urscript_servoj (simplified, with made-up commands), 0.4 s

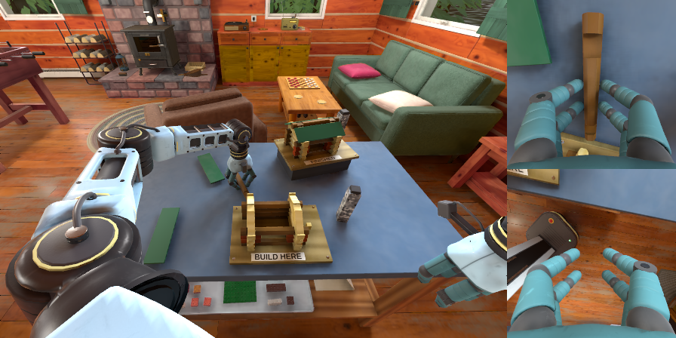R joints 86 40 -75 111 -89 103 -70, 425 -118 191, 0 0 -100, 78 -62 0, 31, tips 19 -24 131, 19 24 131, -19 24 131, -19 -24 131. L joints 73 65 -88 77 -94 75 -14, 501 439 16, 0 0 -100, 90 -44 0, 22, tips 18 19 131, 19 -19 131, -19 -19 131, -19 18 131. Torso joints 666. Base. Head 40 42. Camera 118 55 573, 57 48 -67, 64 -77 0
right: servoj([1.4978, 0.6896, -1.3073, 1.9358, -1.5500, 1.7957, -1.2299])
right: rq_move(184)
right: set_thumb([0.019, -0.024, 0.131])
right: set_index([0.019, 0.024, 0.131])
right: set_middle([-0.019, 0.024, 0.131])
right: set_ring([-0.019, -0.024, 0.131])
left: servoj([1.2799, 1.1426, -1.5340, 1.3498, -1.6409, 1.3171, -0.2447])
left: rq_move(204)
left: set_thumb([0.018, 0.019, 0.131])
left: set_index([0.019, -0.019, 0.131])
left: set_middle([-0.019, -0.019, 0.131])
left: set_ring([-0.019, 0.018, 0.131])
set_torso([0.666])
set_base([0.000, 0.000, 0.0000])
set_head([0.6986, 0.7321])

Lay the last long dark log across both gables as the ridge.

right: rq_move(185)
right: set_index([0.019, 0.023, 0.131])
left: servoj([1.2845, 1.1481, -1.5316, 1.3548, -1.6400, 1.3242, -0.2458])
left: rq_move(244)
left: set_thumb([0.018, 0.015, 0.130])
left: set_index([0.019, -0.011, 0.129])
left: set_middle([-0.019, -0.012, 0.129])
left: set_ring([-0.019, 0.010, 0.129])
set_base([0.000, 0.000, 0.0001])
set_head([0.6963, 0.7321])
